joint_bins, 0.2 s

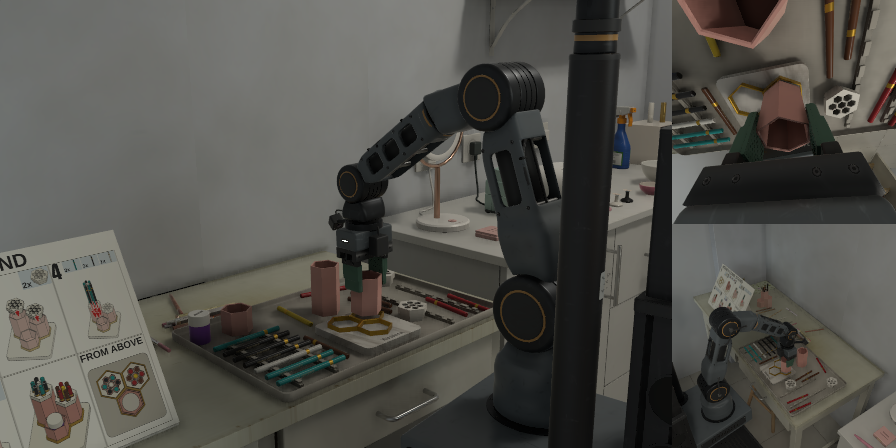R joints 7 10 115 -1 55 0, 439 -50 96, -1 -1 -100, -12 -99 1, 51. Torso joints 332. Base. Camera -386 956 537, 65 -72 -25, -75 -66 -2

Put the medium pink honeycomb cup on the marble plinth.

127 131 129 126 126 130 118 128 128 128 128
